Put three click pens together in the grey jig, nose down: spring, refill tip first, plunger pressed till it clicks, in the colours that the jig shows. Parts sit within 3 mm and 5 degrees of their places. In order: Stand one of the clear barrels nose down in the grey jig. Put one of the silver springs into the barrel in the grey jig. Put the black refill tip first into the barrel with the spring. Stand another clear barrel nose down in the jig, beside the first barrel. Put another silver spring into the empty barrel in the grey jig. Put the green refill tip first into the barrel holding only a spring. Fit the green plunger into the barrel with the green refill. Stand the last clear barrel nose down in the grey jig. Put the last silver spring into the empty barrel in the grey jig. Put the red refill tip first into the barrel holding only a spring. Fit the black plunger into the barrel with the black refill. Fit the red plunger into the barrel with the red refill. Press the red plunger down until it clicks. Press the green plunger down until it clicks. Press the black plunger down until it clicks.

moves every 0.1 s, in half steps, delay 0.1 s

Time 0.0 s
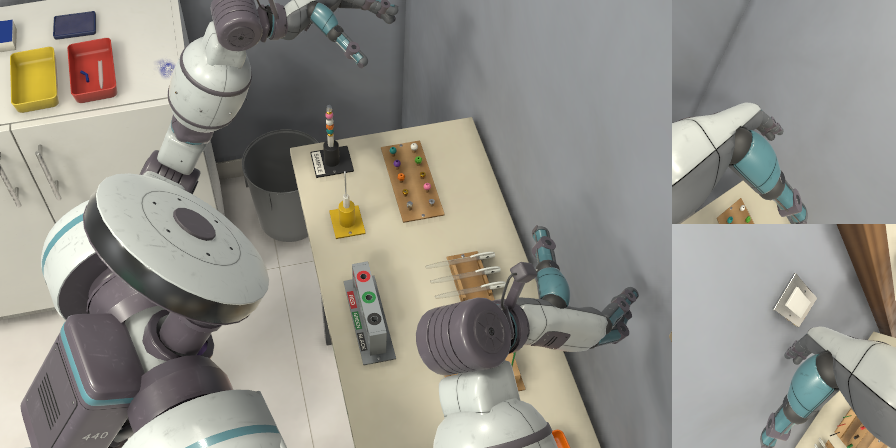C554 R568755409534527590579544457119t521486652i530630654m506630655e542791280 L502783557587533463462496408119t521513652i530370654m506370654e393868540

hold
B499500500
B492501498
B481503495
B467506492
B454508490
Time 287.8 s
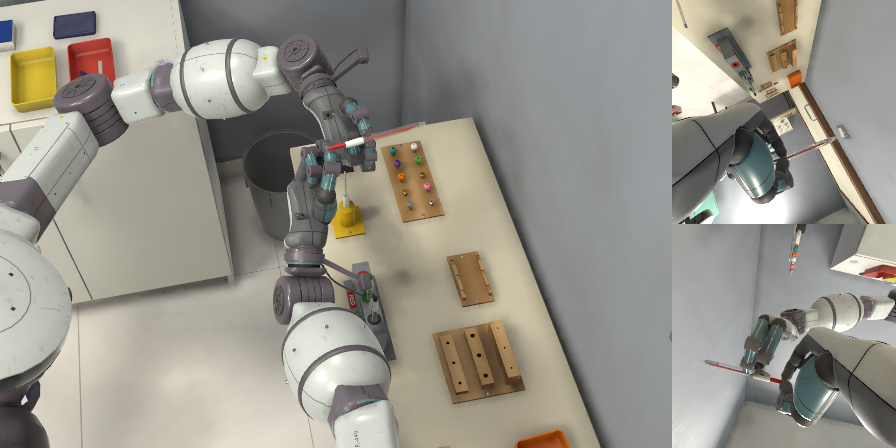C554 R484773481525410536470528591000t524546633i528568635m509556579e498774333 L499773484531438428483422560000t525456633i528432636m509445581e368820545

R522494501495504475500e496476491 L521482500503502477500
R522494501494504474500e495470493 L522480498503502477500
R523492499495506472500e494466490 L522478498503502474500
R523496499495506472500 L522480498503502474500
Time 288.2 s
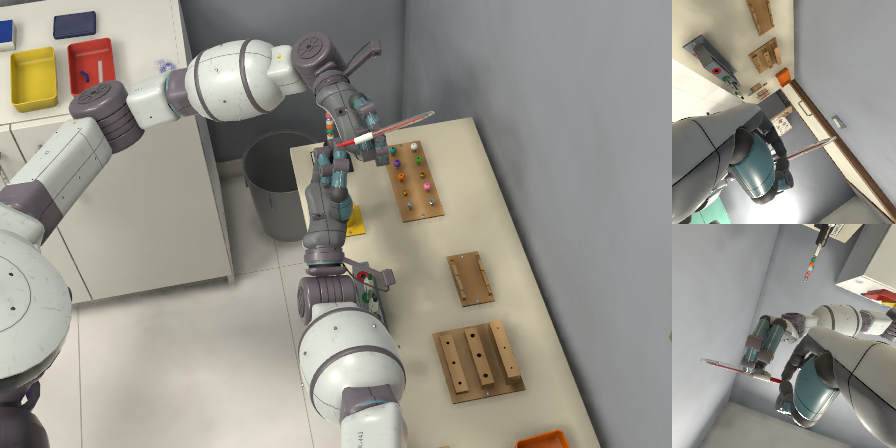C554 R488772481509408538478536591000t524546633i528568635m509556579e497769332 L502769484519436426472424559000t525456633i528432636m509445581e376822543

R516498500497504480500 L514488499502502483500
hold
R500498500 L500498500
hold
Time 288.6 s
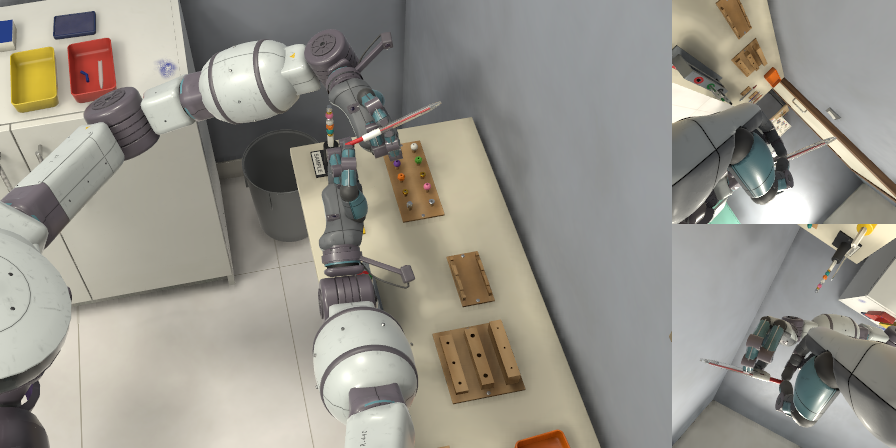C554 R490772481499408540485540591000t524546633i528568635m509556579e497767331 L505767484511435425465426558000t525456633i528432636m509445581e380823541

hold
hold
R512498499498504487500 L510492498502502488500
R522496501495506475500 L519482499503504477500
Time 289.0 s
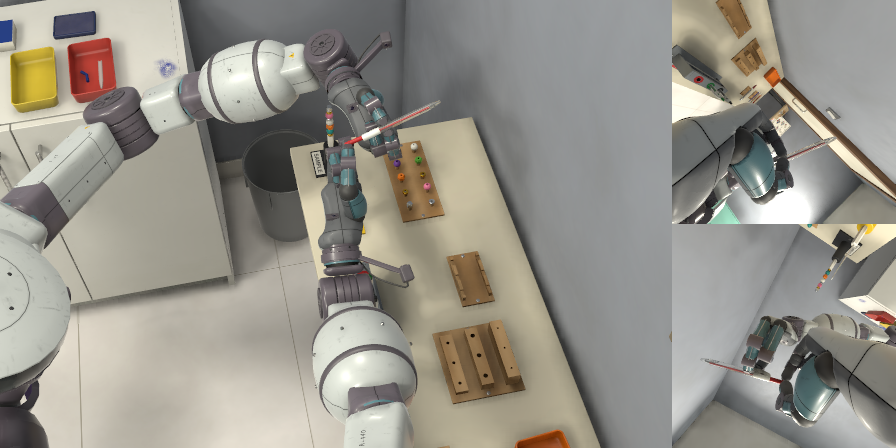C554 R490771481500408540485539591000t524546633i528568635m509556579e497767331 L504767484511435425465427558000t525456633i528432636m509445581e380823541

R530492498495508470500e493472496 L524476497506504472500
R530494498495508470500e492470498 L522476496506502472500
R525492500495510470500e492470498 L520478497503502472500
R524490502495510472500 L517478498503502474500
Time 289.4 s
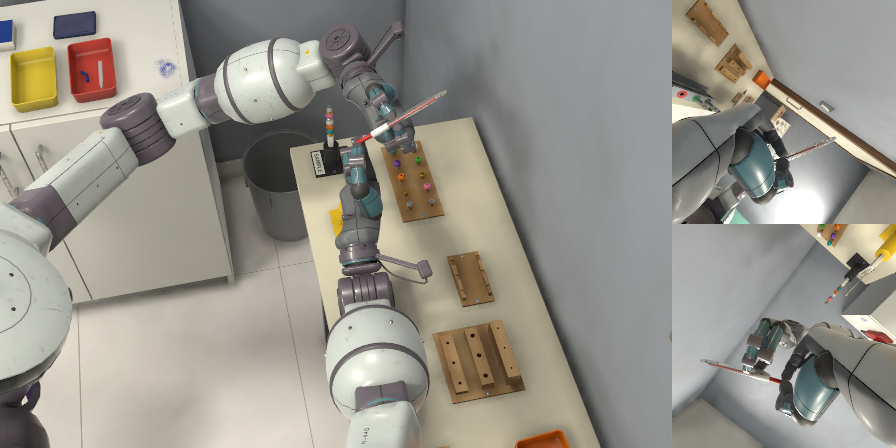C554 R494770481485411543498544590000t524546633i528568635m509556579e496762330 L508763483498437422454432556000t525456633i528432636m509445581e389824537

R525492500495510475500 L517480498503504477500
R523496499497508476500 L517484498502502479500
R522494498498508478500 L515486497501502480500
R519494499498506483500e500502491 L513486498503502481500
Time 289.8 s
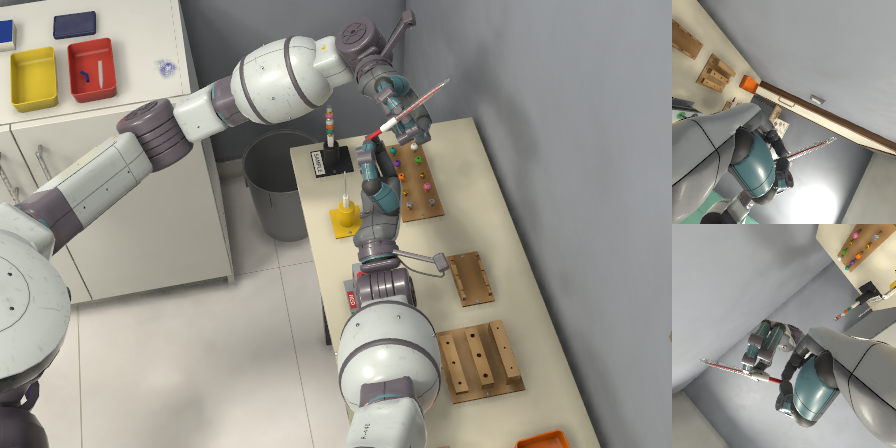C554 R498769481471417547512545588000t524546633i528568635m509556579e495758330 L511759483486440421444439556000t525456633i528432636m509445581e398824533

R515494501497506485500e504514488 L510486498503502486500
R513496500498506487500e504514488 L508490498502502488500
Re503510495
hold
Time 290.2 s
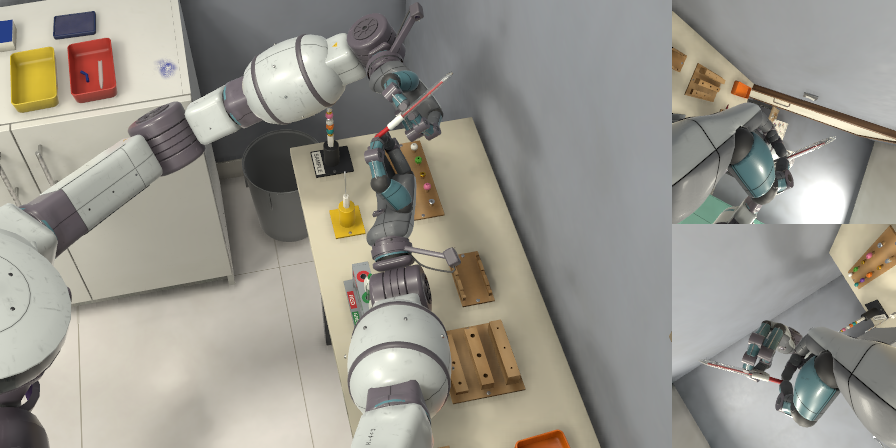C554 R502768481464421550521545587000t524546633i528568635m509556579e495759328 L513757482478444420438445556000t525456633i528432636m509445581e403823530

hold
hold
R500500500
hold
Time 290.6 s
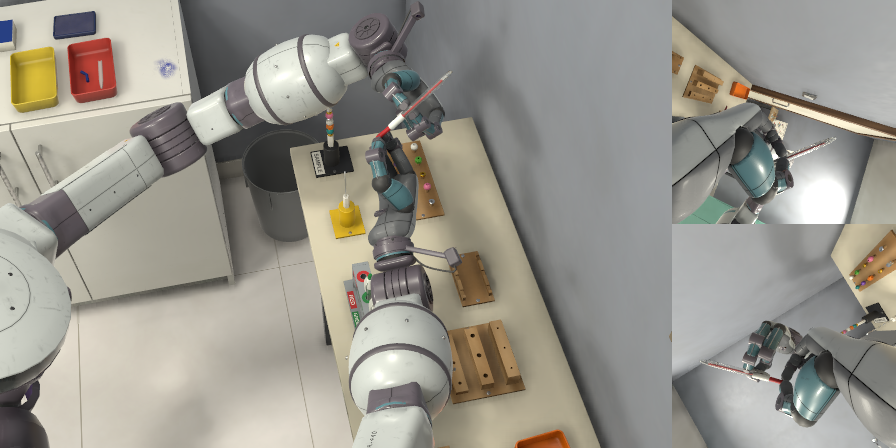C554 R502768481464421550522545587000t524546633i528568635m509556579e495760328 L513757482477444420437445556000t525456633i528432636m509445581e404823530

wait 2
R500500496494492499500 L500498500
R501498494487488500500e494482490
R499496497492496507500e502512479 Lt499497498
R495498502503506515500
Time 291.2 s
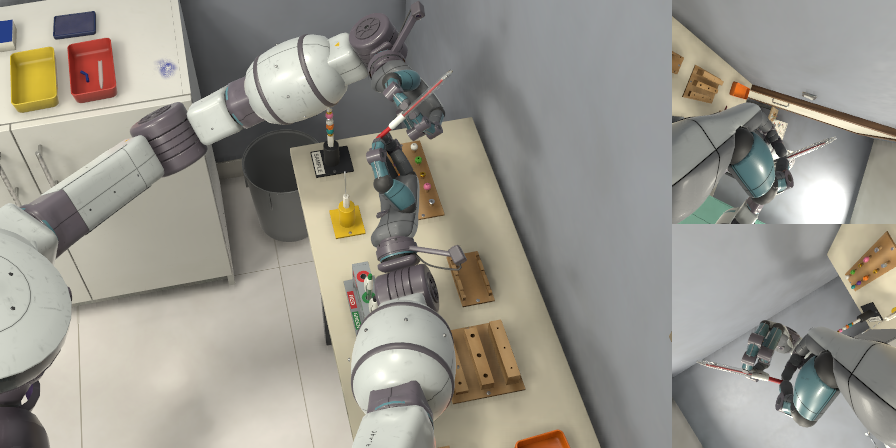C554 R502768481461424551518548586000t524546633i528568635m509556579e495758327 L513757483477444420437445556000t525456633i528432636m509445581e404823530

R497502505512514511500
R501502507516516500500
R503504506514512487500
R505504503507502479500
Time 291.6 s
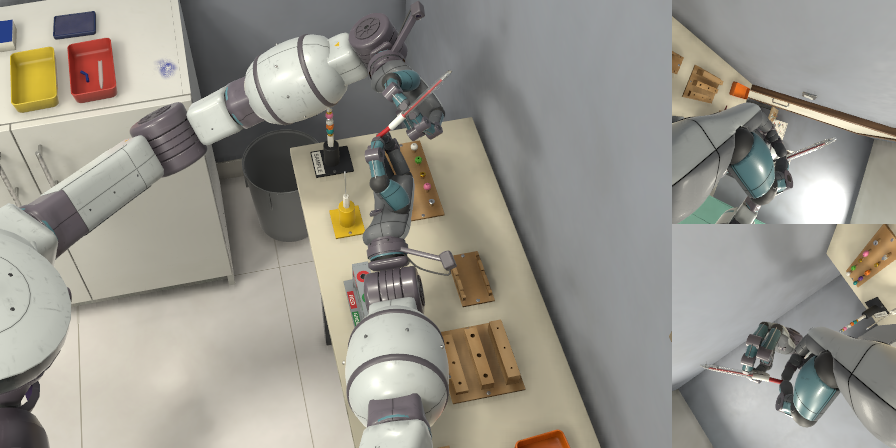C554 R502768482469418549523543587000t524546633i528567635m509556579e497768326 L513757482477444420437445556000t524456633i528432636m509445581e404823530

R505502498498492478500
R506500494487486486500
R502498492484486500500
R497496494483490514500
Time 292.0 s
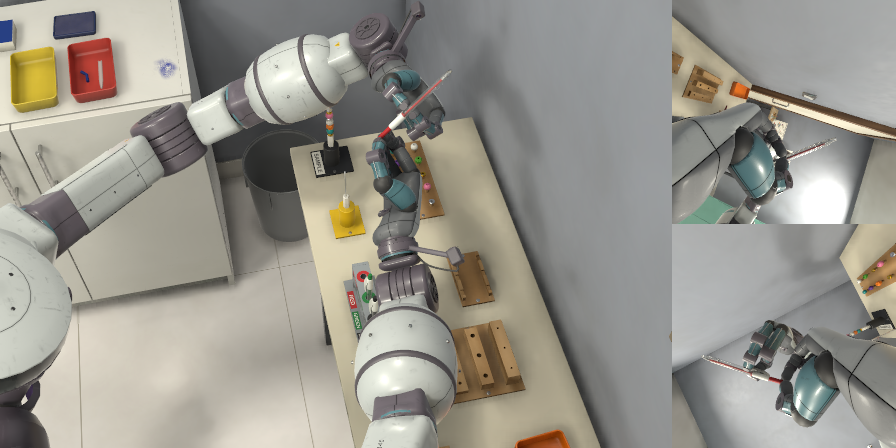C554 R502768481457424549523543587000t524547633i528567635m509556579e496762326 L513757482477444420438445556000t524456633i528433636m509445581e404823530

R492496498493498521500
R493496501502508522500e505520491
R497502505511514513500i500498500
R500504509516516500500
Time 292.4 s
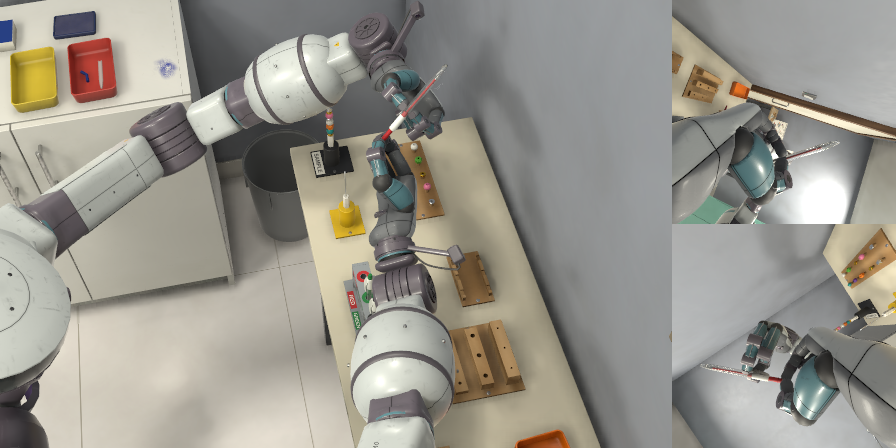C554 R502767481466421552517549586000t524549632i528565634m509556579e496763324 L513756482477444420437445556000t523456632i528433635m509445581e404823530

R502504508515510485500t500502500
R505504503508502477500t500503499i500498499
R506502497497494480500
R504500493489488487500
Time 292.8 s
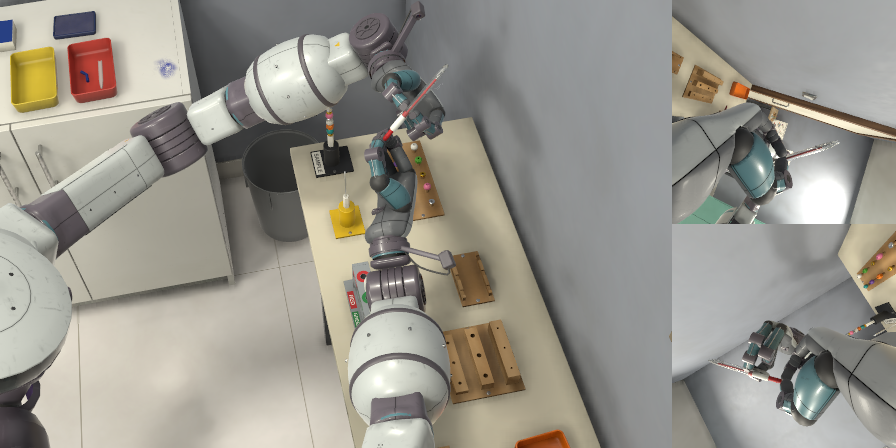C554 R502768482464420547526540588000t524549632i528565635m509556579e497769327 L513757483477444420437445556000t523456632i528433635m509445581e404823530

R501496494490492502500e492466498
R496496498495500513500t501503499
R495500502500502513500
Rt500501500i500499500m500500501
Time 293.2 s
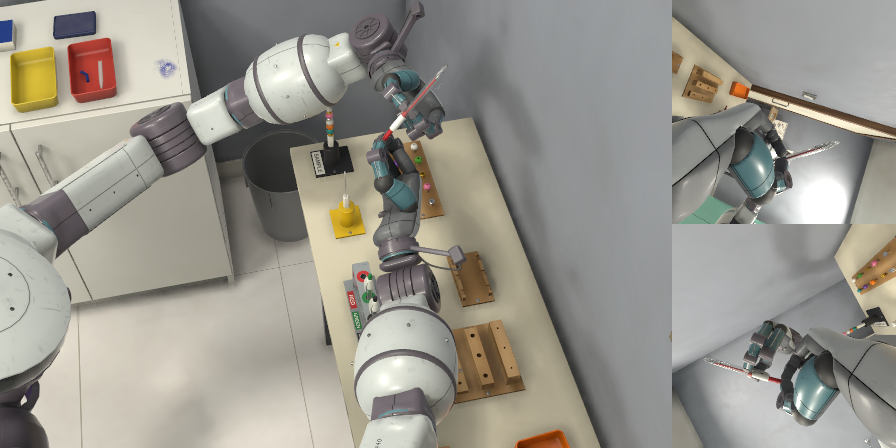C554 R502768481461423550523544587000t524549632i528565634m509556579e496764326 L513756482477444420437445556000t523456632i528433635m509445581e404823530

Rt501500500i500499500m500499503
Ri500499500m500499504
R500500500t500501499m500499504
Rm500500503
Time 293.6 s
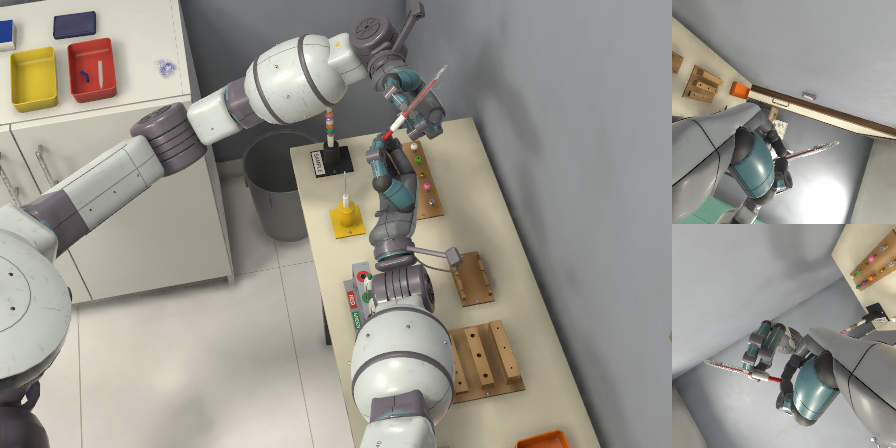C554 R502768481463421549522544587000t524548633i528565635m509555582e496765326 L513757482477444420437445556000t523456632i528433635m509445581e404823530

Lt502497500
Rm500500501
hold
Rt501503499i501498499
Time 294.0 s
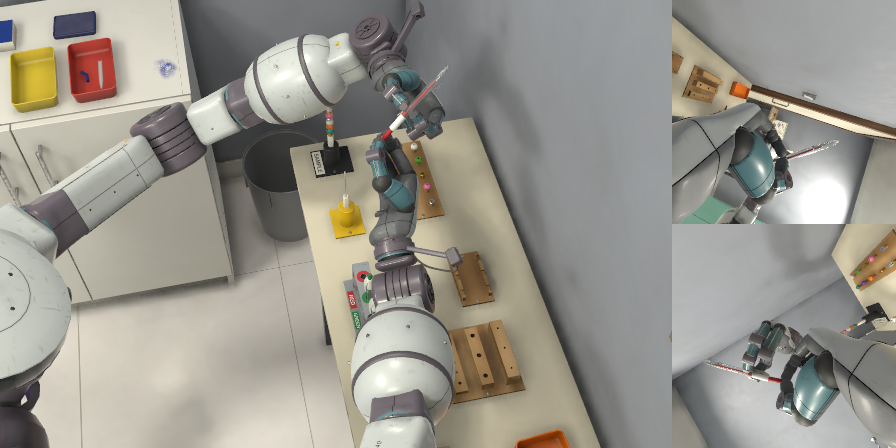C554 R502768481463421549522544587000t524548632i528565635m509555585e496765326 L513757482477444420437445556000t524456633i528433636m509445581e404823530

Rt501504499i501497498m500500498
R498502499m500500497
Rm500500496
R496504498
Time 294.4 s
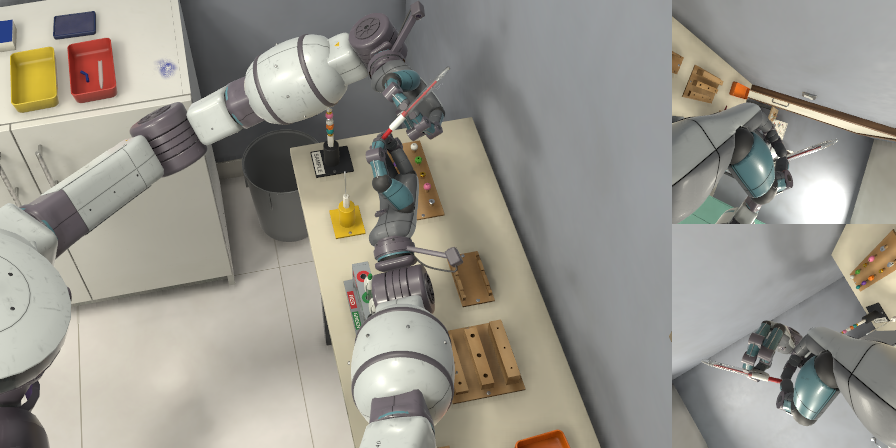C554 R502768481463421549522544587000t524549632i528565635m509555582e496765326 L513757482477444420437445556000t524456633i528433636m509445581e404823530

R496504498m500501497
R496506500
R496506500
R496506500
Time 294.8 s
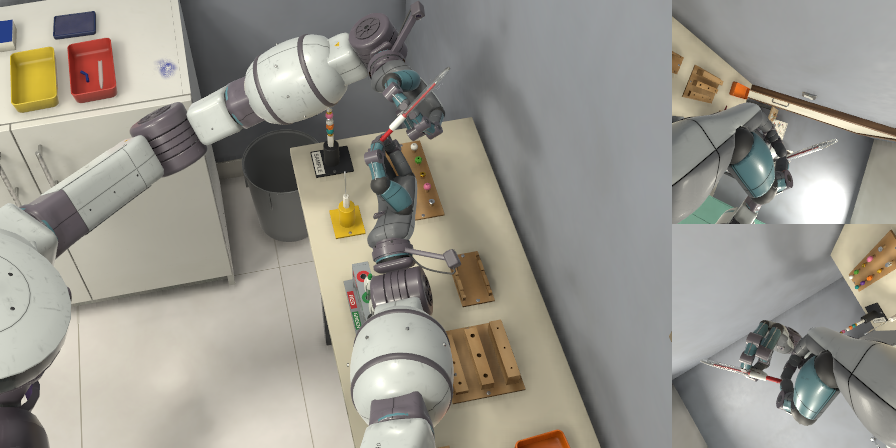C554 R501769481463421549522544587000t524549632i528565635m509556579e497765326 L513757482477444420437445556000t524456633i528433636m509445581e404823530

R496504498
hold
hold
hold
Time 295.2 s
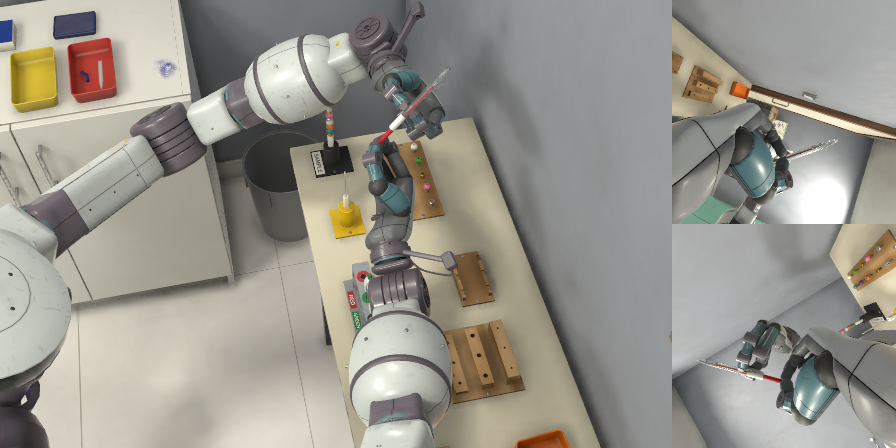C554 R500770481463421549522544587000t524549632i528565635m509556579e497766325 L513757482477444420437445556000t524456633i528433636m509445581e404823530

R498502499
R496504498
R496506498
R496504500
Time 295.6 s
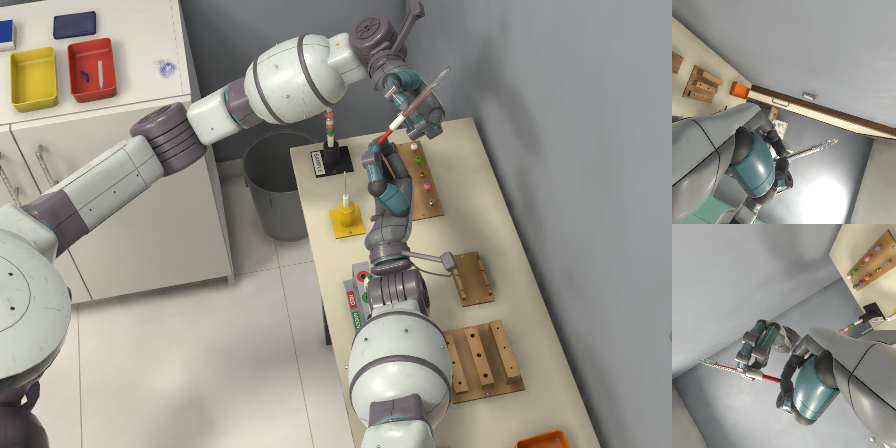C554 R500770481463421549522544587000t524549632i528565635m509556579e497766325 L513757482477444420437445556000t524456633i528433636m509445581e404823530

R496504500
R496504500
R496504498
hold
